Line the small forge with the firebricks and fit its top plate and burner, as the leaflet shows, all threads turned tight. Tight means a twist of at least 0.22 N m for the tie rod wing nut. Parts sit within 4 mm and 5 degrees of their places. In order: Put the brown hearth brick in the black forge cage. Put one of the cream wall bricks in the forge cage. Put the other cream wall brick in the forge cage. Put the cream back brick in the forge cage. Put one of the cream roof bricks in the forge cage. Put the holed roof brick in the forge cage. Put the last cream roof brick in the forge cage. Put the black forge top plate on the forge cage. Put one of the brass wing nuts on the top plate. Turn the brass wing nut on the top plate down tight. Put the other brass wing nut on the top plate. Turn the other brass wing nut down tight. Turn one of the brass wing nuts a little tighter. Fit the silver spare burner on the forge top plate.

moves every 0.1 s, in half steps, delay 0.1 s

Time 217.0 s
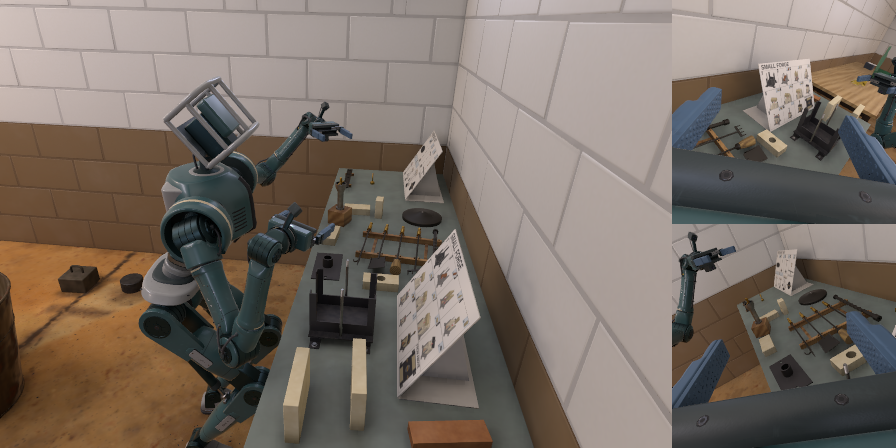C526 R489620505544507589588515455110e445688458 L506600642550507414414496449110e429653683

hold
R500496500 L500496500
R500482500e500482500 L500482500e500482500
R500466500e498466500 L500466500e500466500
R500452500e502454498 L500452500e500452500
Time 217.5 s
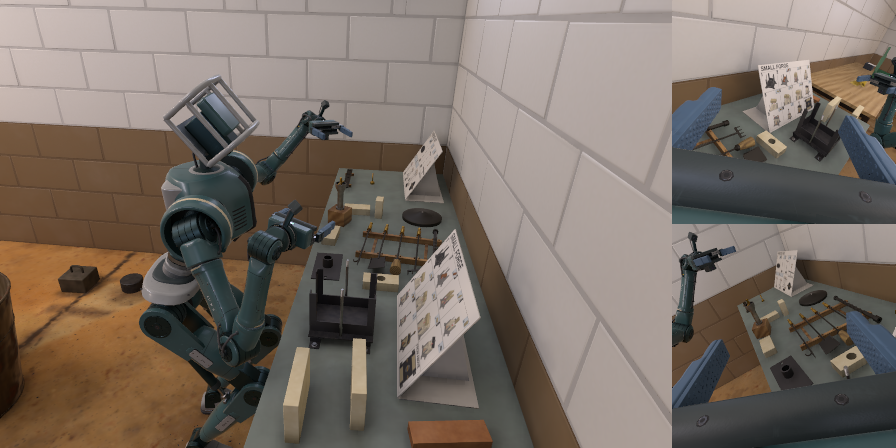C526 R489617505544507589588515455110e445687458 L506598642550507414414496450110e429651683

R500448500e506450494 L500448500e500450502
R500450500e506452496 L500450500e500450502
R500456500e502458500 L500456500e500456500
R500458500e500460502 L500458500e500458500
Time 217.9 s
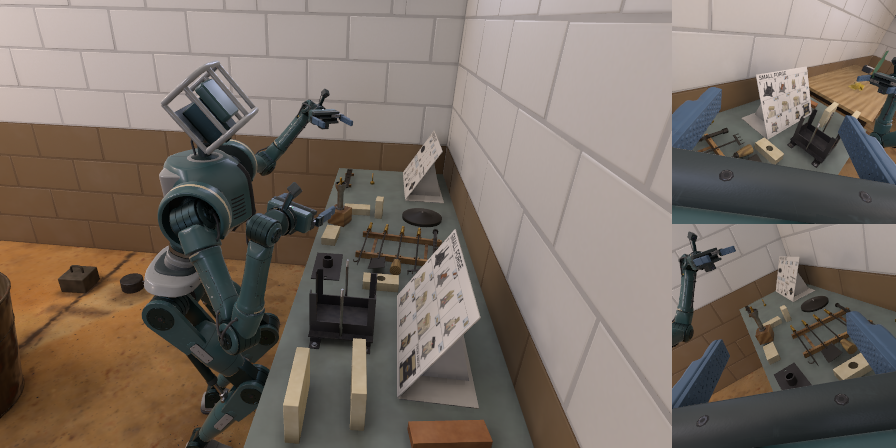C526 R489607505544507589588515455110e446676457 L506587642550507414414496450110e430641684

R500460500e498460502 L500460500e500460500
R500466500e494464504 L500466500e500466498
R500478500e490476508 L500478500e500476496
hold
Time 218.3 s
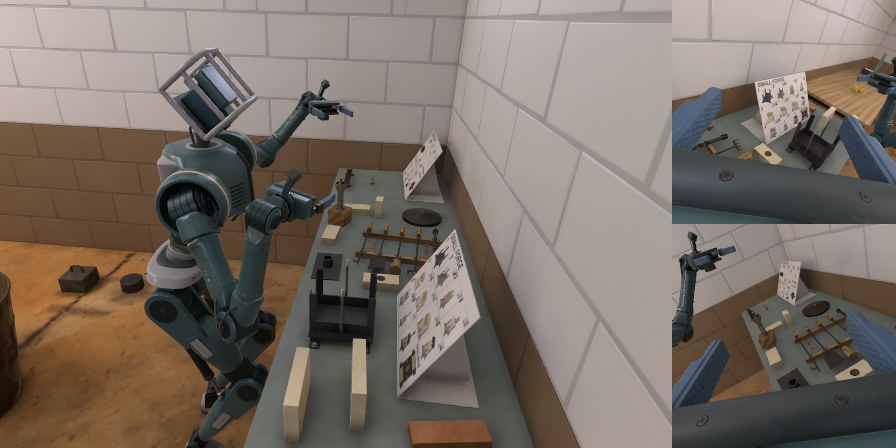C526 R489599505544507589588514455110e446668457 L506579642550507414414496449110e430632684

hold
hold
hold
hold
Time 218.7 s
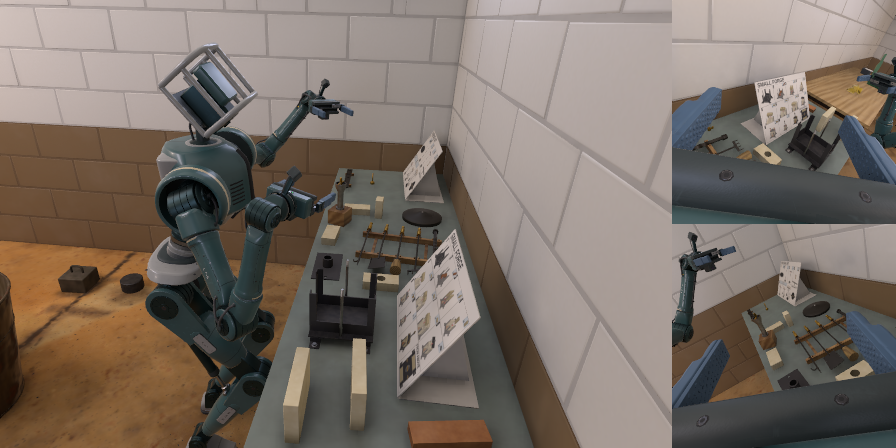C526 R489599505544507589588515455110e445667458 L506579642550507414414496450110e429631683

R500474500 L513526483506492504500
R500450500 L531556465512482508500
R498448500 L542580448518472511500
R498462500 L548592442521468515500
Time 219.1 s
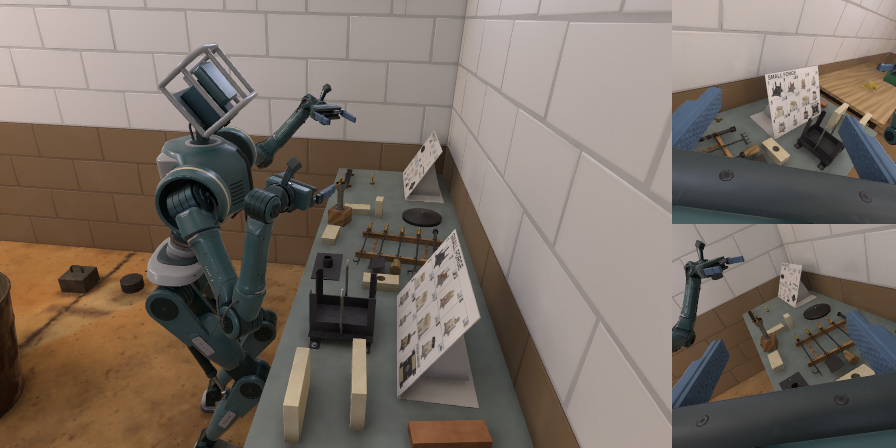C526 R489592505544507589588514455110e448662455 L510587637557514419419496442110e428633683

R500480500 L550598438523466517500
L552600438521466517485
L548594442519468517500e505446514
L542590448517470517479e540488496
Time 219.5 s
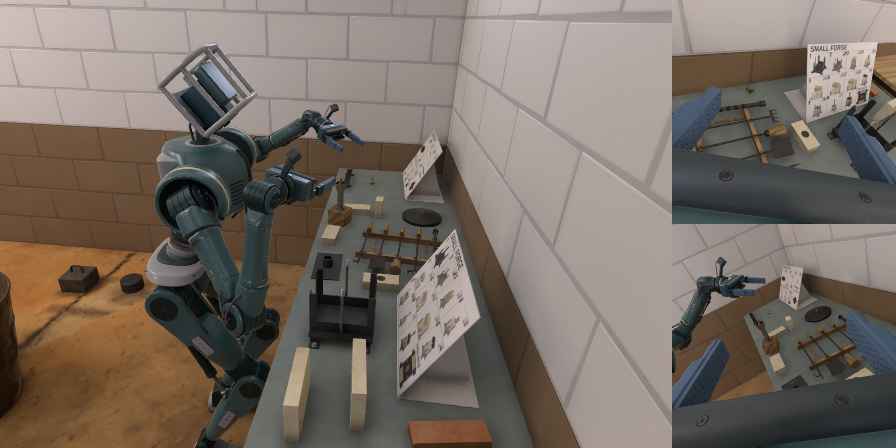C526 R489589505544507589588515455110e451658452 L521607624571533438435497424106e423628686

L542590448515470519500e575536473
R500500500 L546596442515466521500e598564452
L546590440513466521500e602564440
L538580444511470520500
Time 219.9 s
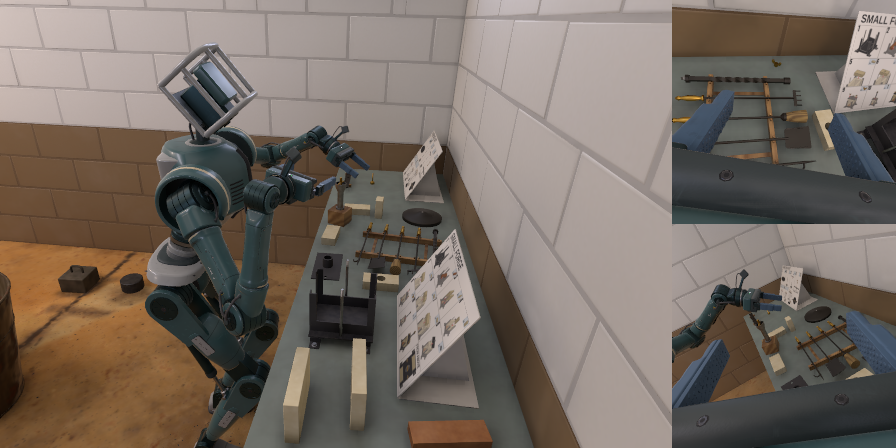C526 R489589505544507589588514455110e451658452 L530627612577550460454499411089e436632681

L528564459509478516500
L519544473506484512500
L511526486504490506500
L506510494502496502500
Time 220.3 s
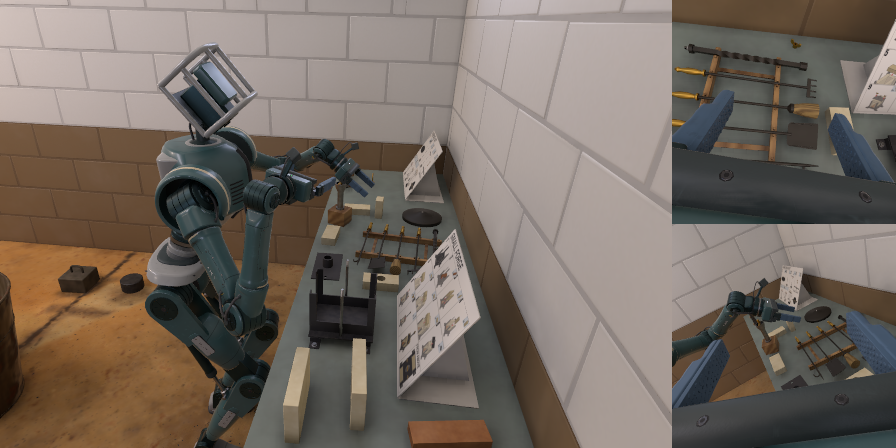C526 R489589505544507589588514455110e451658452 L536639604576560474469499405089e451641670

hold
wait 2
B500499500
B501496500
B501491499
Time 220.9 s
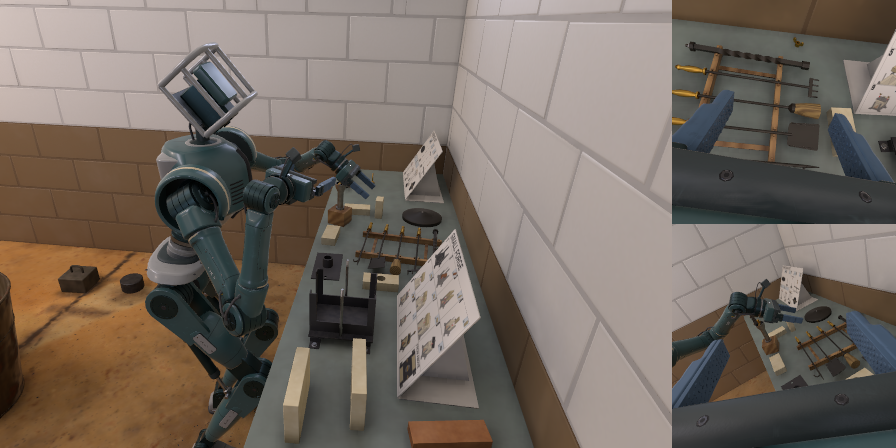C526 R489589505544507589588514455110e451658452 L536640604576560475469500405089e452642668

B502487498
B502482498
B503479498
B503475498
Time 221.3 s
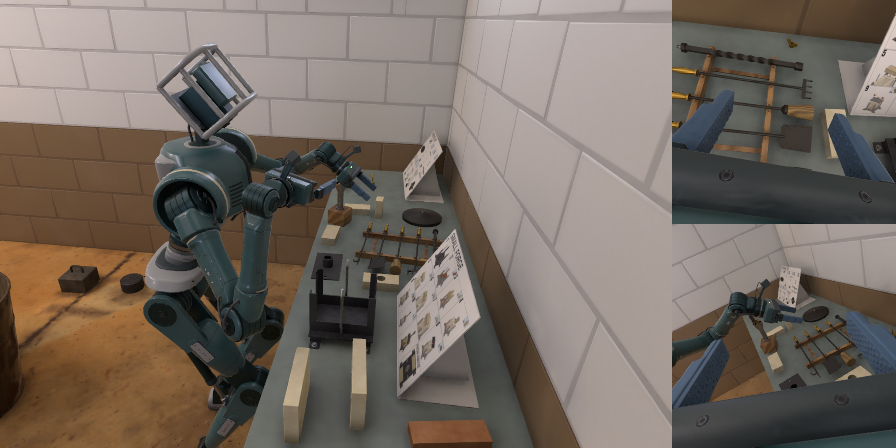C526 R490589500545507589588514455110e451658447 L537640598576560475469500405089e454642663

B503472497
B504469496
B504466496
L500500500 B505464496
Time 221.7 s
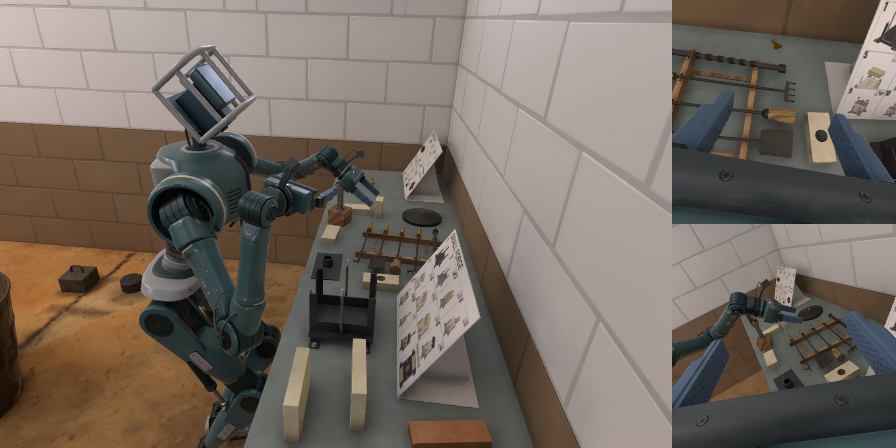C526 R490589487545507589588514454110e452658435 L539640585576560474468500405089e456642651

B505463496
B505462496
B505461496
B505461496
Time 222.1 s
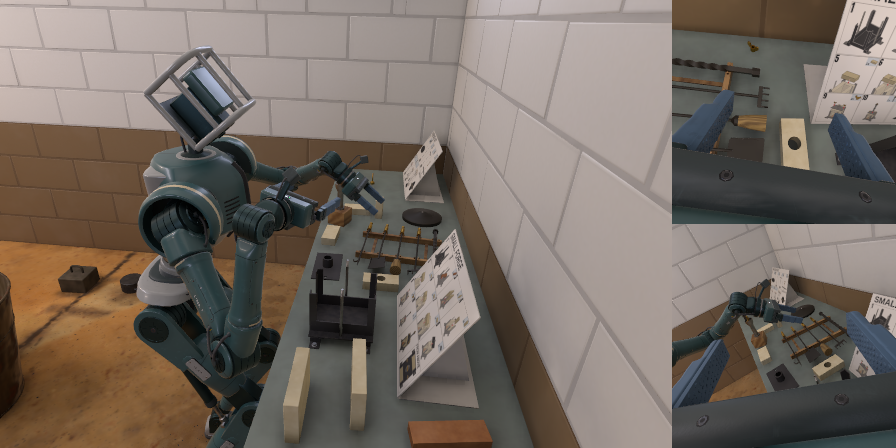C526 R492589471546507588587514453110e453658419 L541640568575560473467500406089e459642635

B505461496
B504462496
B504464496
B504466496
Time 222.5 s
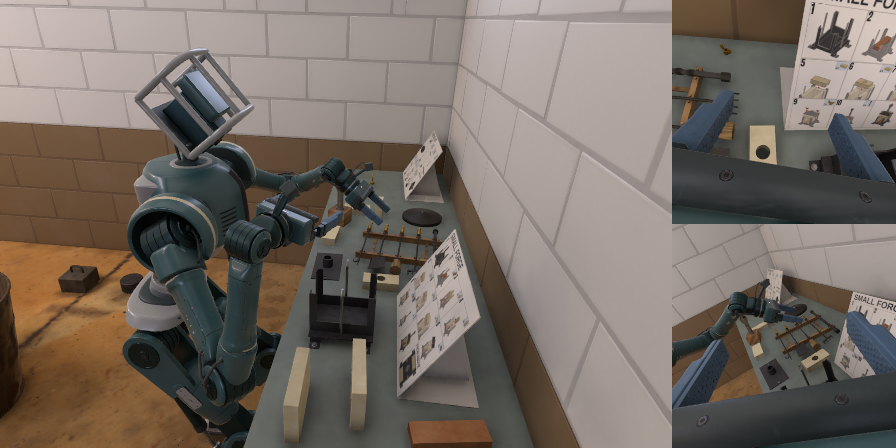C526 R493589453548507588587515452110e453658401 L543640550575560473466500406089e462642617

B504469497
B504471497
B504474497
B503478498
